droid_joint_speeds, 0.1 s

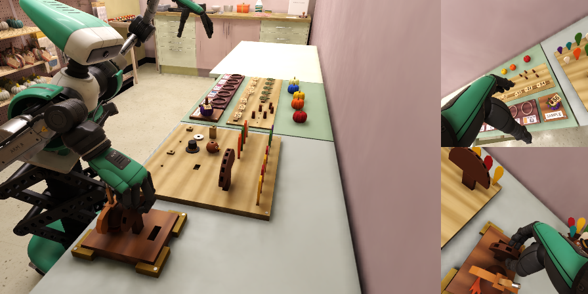R joints 137 108 -85 116 82 -90 21, 429 -506 86, -5 0 -100, 96 -27 -5, 24, tips 15 27 125, 24 66 126, 7 67 125, -10 40 63, -22 39 59. L joints 155 47 -81 91 95 -104 45, 519 196 312, 0 0 -100, -100 0 0, 96, tips 15 12 123, 21 -106 124, 4 -106 125, -13 -107 122, -28 -104 102. Torso joints 87. Base. Camera 600 -956 502, 2 86 -52, 100 -1 2

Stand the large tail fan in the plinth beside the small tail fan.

[0.01, -0.06, 0.06, -0.05, 0.02, -0.07, 0.00, 0.74, 0.000, 0.000, 0.000, 0.000, 0.000, 0.000, 0.000, 0.000, 0.000, 0.000, 0.000, 0.000, 0.000, 0.000, 0.000, 0.00, 0.00, 0.00, 0.00, 0.00, 0.00, 0.00, 0.00, 0.000, 0.000, 0.000, 0.000, 0.000, 0.000, 0.000, 0.000, 0.000, 0.000, 0.000, 0.000, 0.000, 0.000, 0.000, 0.000, 0.000, 0.000, 0.00]
